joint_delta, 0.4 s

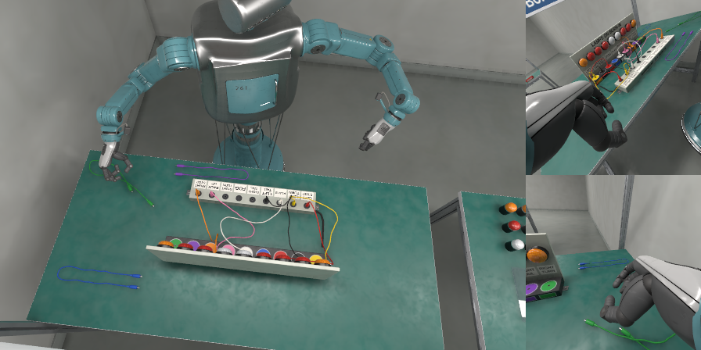R joints -28 31 52 124 52 -64 49, 343 -521 190, 49 36 -80, 60 -80 0, 10, tips 18 29 106, 17 65 108, 7 44 74. L joints -9 68 18 105 101 -74 -30, 370 398 189, -17 -20 -96, -77 64 0, 10, tips 18 -29 106, 18 -64 107, 7 -44 75. Torso joints 353. Base. Camera 919 -156 1293, -40 11 -91, 20 98 3

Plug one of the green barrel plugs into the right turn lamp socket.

R508446428426467598429499t500500500i500500500m500500500 L500500500500500500500499t500500501i500500500m500500500
